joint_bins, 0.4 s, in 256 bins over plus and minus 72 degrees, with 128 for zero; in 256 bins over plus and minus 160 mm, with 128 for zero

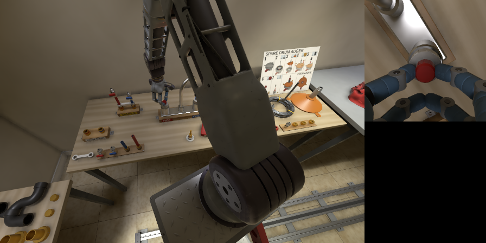R joints 0 47 102 0 31 -131, 768 -4 143, 0 0 -100, -66 75 0, 18, tips 19 -16 147, 18 17 146, -18 5 142, -18 -6 143. Torso joints 538. Base. Head -28 54. Camera 199 156 721, 53 -27 -81, -46 -89 0

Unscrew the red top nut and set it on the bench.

128 128 128 129 128 125 5 128 128 128 129 129 129 128 128 128 128 128 128 128 128 128 128 128 128
